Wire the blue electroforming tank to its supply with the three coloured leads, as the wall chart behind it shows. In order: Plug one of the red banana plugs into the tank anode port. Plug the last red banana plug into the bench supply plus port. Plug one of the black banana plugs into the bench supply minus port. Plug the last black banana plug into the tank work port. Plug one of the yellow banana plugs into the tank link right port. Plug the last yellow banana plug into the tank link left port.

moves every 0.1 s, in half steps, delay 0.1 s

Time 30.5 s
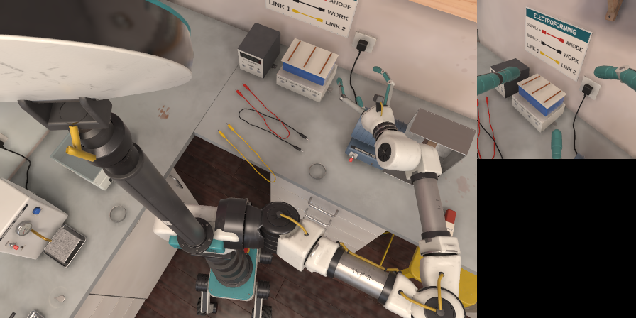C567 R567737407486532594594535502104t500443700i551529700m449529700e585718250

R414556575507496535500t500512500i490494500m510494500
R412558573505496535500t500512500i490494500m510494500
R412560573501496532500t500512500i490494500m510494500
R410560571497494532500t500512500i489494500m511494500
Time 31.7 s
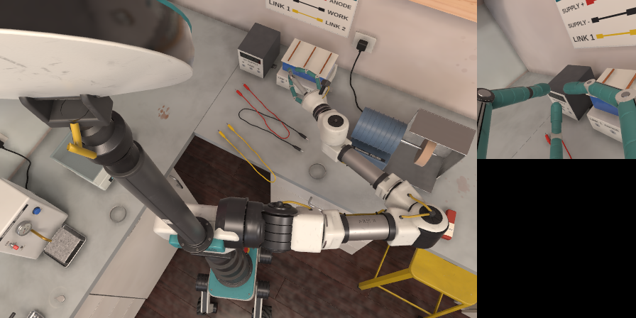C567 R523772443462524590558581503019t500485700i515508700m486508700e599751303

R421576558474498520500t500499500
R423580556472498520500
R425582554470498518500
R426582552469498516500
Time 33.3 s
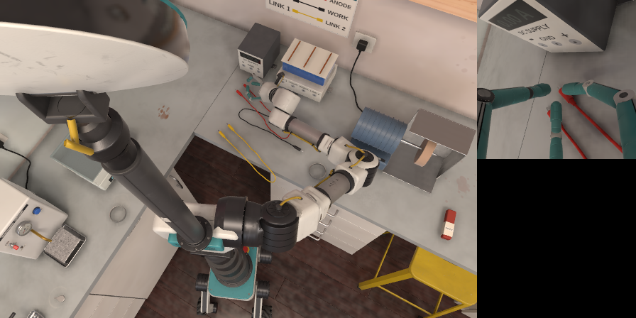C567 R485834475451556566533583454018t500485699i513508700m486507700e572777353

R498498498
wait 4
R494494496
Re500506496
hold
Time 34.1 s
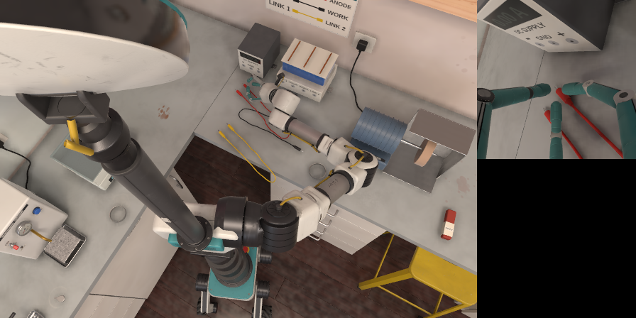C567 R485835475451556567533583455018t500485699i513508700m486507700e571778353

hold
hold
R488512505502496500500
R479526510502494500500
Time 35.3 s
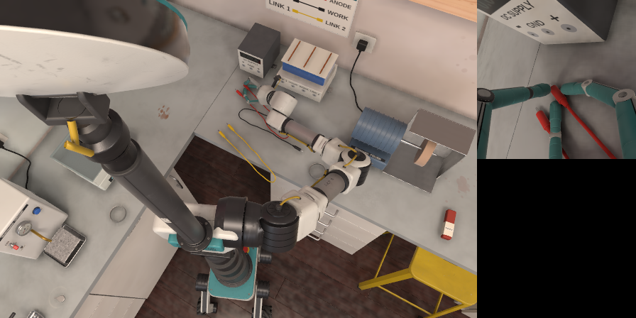C567 R481842477449556565535583456016t500485699i513506699m487506700e567781355

Ri501503500m500503500
Ri491497500m510496500
Ri490497502m510497502
R498500498i490498502m510498502
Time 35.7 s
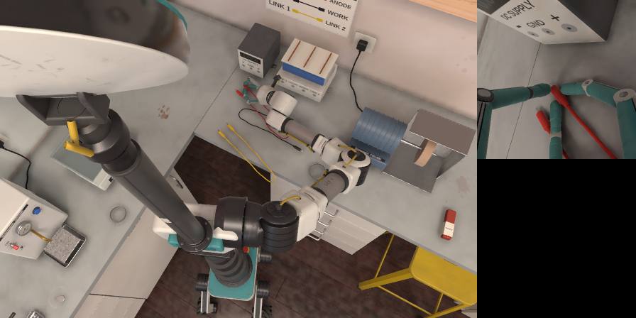C567 R481842477449556565535583456016t500485699i513506699m487506699e567781355

Ri486499500m515498499
Ri481499495m519498494
Ri480500493m518501493
hold
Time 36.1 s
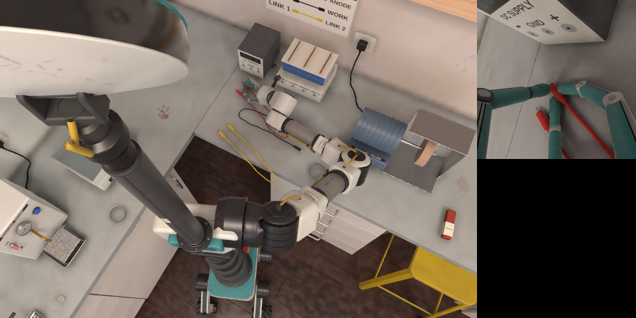C567 R481842477449556565535583456011t500485699i510503704m490503704e567781355

hold
hold
hold
Re504488504
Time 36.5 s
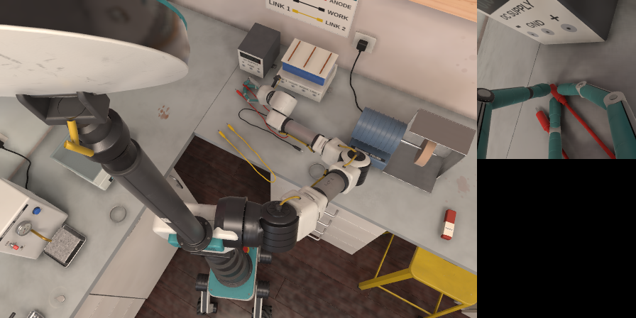C567 R481842477449556565534583456011t500485699i509503702m490504702e567782355

Re509470513
Re510454521
Re510448525
Re508450525
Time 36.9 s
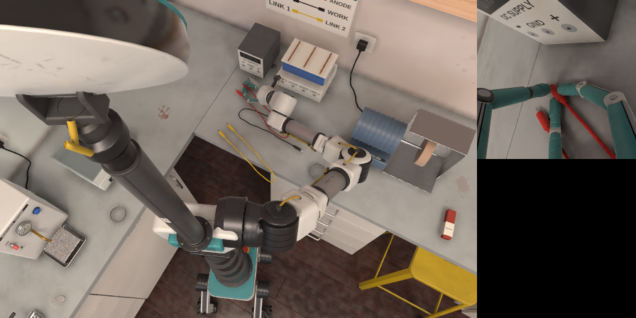C567 R481842477449556565534583456011t500485699i509503702m490504702e568778357

Re504456522
Re502462520
Re501466518
Re499472516
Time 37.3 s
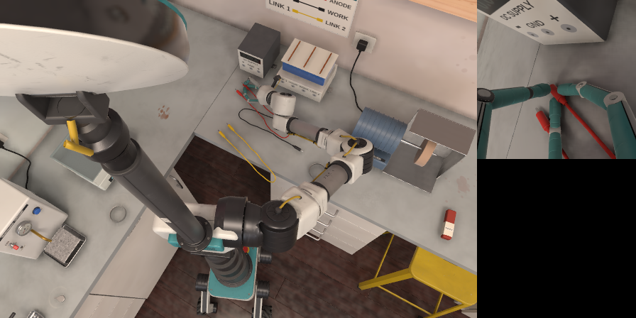C567 R481842477449556566534583456011t500485699i509503702m490504702e569770361

Re497476516
hold
Re497486510
hold
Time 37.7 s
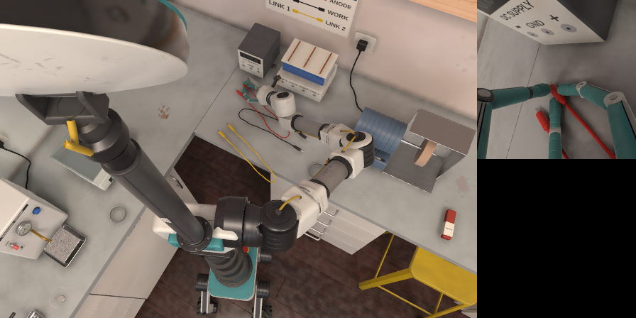C567 R481842477449556566534583456011t500485699i509503702m490504702e568765364

hold
hold
hold
R498476498500502500500
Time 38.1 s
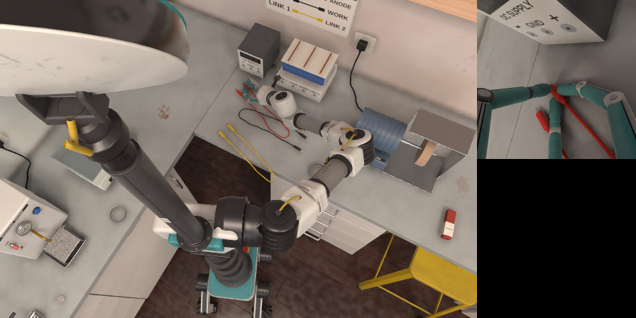C567 R481842477449556565534583456011t500485699i509503702m490504702e568764365

R500452494500504500500e511452507
R509424489500514500500e522420506
R520416480500528500500
R533432467500540500500
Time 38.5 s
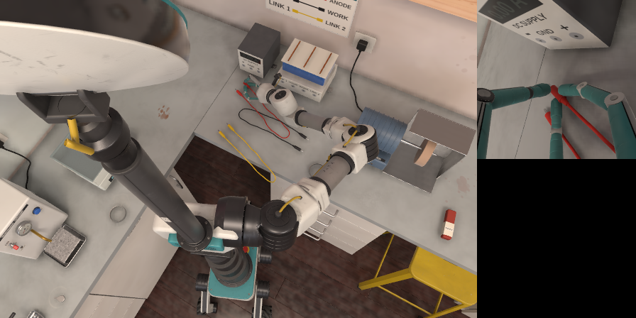C567 R482835477451555567533583455012t500485699i509504702m490506702e570756365

R544458455500550500500
R550484450498554500500
R552494450498556498500
R552500450500556498500
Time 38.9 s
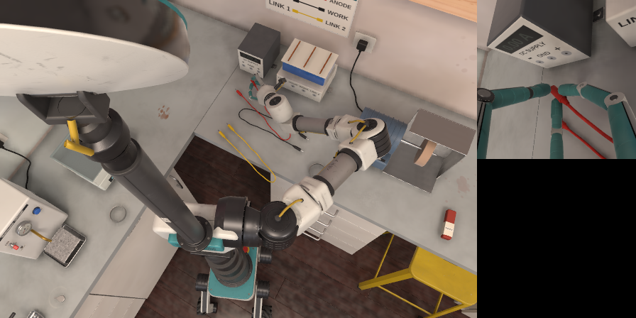C567 R491826471471555578518583448012t500485699i509504702m490506702e574746363

R552500450500558498500
R552500452500558498500
R552500454500558498500e485518513
R552500454500556498500e483518515
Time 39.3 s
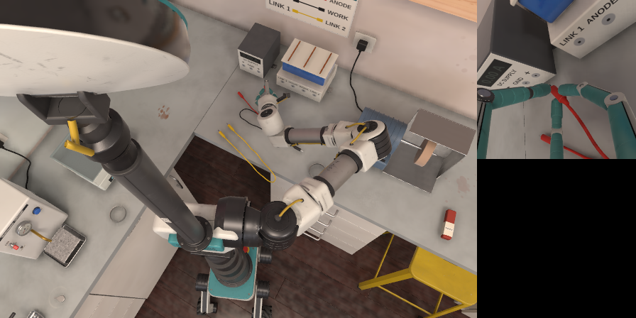C567 R503827462500556583499583444012t500485699i509504702m490506702e574748363

R552502458500556500500e481518516
R549510470500552500500
R543518487500546498500
R534526505500534498500
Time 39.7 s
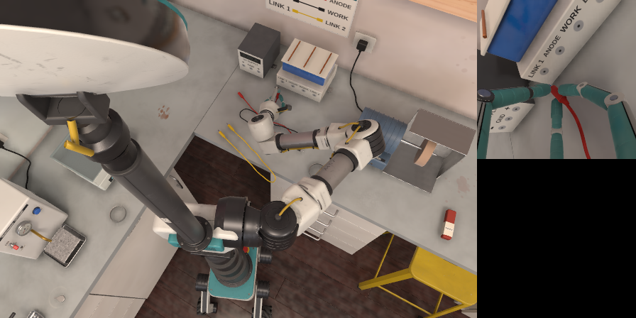C567 R515828455527556578480583448012t500485699i509504702m490506702e571752366

R523528514500522498500
R513518513
hold
R500498500500502500500
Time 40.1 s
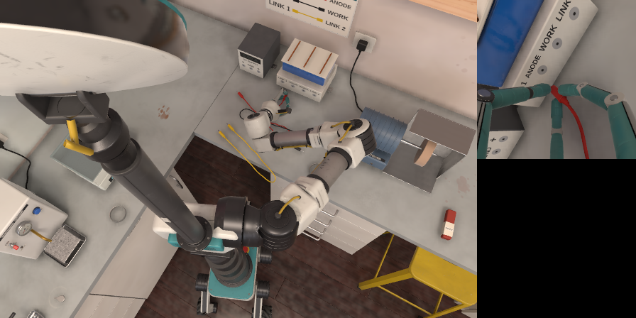C567 R521833456540556573473583452012t500485699i509504702m490506702e567756369

hold
hold
R502498504500502500500
R505498510500504500500
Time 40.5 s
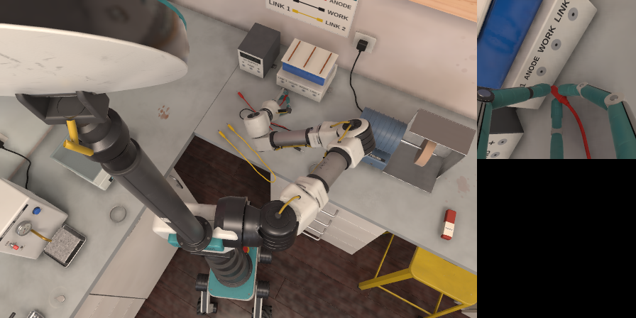C567 R521833456541556572472583452012t500485699i509504702m490506702e566756369

R507498515500506500500
R507498517500506500500
R507496515500506500500
R509496515500506500500
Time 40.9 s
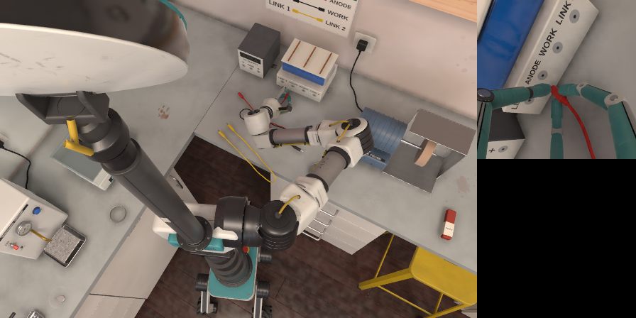C567 R523833459543556571470583453012t500485699i509504702m490506702e565756370

R509496515
R509498515
R507498513500502500500
R503498508
